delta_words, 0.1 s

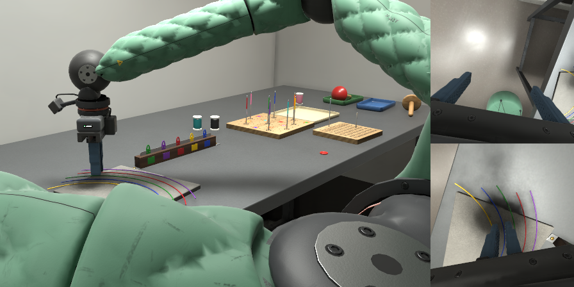R -252 360 1046, 0 100 0, -1 0 100, 12. L -471 229 824, 0 100 0, 72 0 70, 110. Camera 398, 0 28 96, 100 -1 0

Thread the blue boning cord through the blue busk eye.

R right 1 down 4 away 1 tipaway 0 L down 1 away 1 tipaway 0
